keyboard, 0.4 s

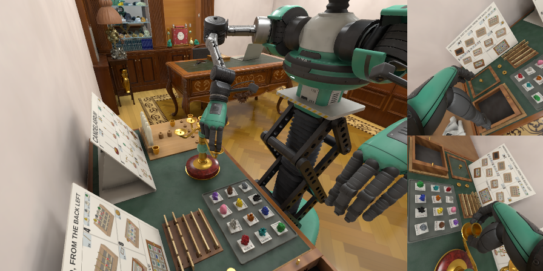R 48 382 554, 0 100 1, -28 2 -96, 26, tips 13 28 124, 24 68 126, 5 69 125, -10 43 56, -22 42 51. L 263 264 242, 0 100 -1, 91 0 40, 96, tips 15 12 123, 21 -106 124, 4 -106 125, -13 -107 122, -28 -104 102. Base. Camera 579, 0 53 85, 100 0 0

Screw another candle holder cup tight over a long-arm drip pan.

R> a1 q30 x2
